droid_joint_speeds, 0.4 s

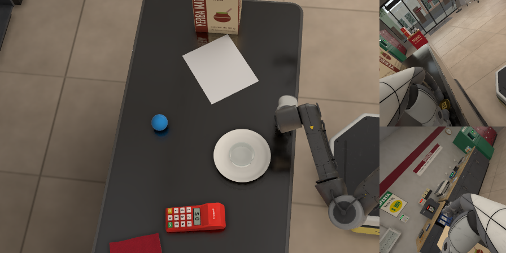R joints 12 77 31 141 -132 73 -36, 518 -336 449, 83 55 -4, 55 -83 -12, 104, tips 9 -10 133, 25 112 135, 7 113 135, -11 113 131. L joints 39 49 -49 123 76 -66 -22, 500 99 2, 0 0 -100, 0 100 0, 11, tips 17 -31 121, 18 -68 122, 7 -48 70, -11 -44 63. Torso joints 751. Camera 614 1000 1872, 12 -40 -91, -99 -13 -7

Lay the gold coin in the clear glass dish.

[0.00, 0.00, 0.00, 0.00, 0.00, 0.00, 0.00, 0.00, 0.000, 0.000, 0.000, 0.000, 0.000, 0.000, 0.000, 0.000, 0.000, 0.000, 0.000, 0.000, 0.05, 0.03, 0.04, 0.05, 0.05, -0.04, 0.06, 0.94, 0.000, -0.002, 0.000, 0.000, 0.002, 0.000, 0.000, 0.000, 0.000, 0.000, 0.000, 0.000, 0.000]
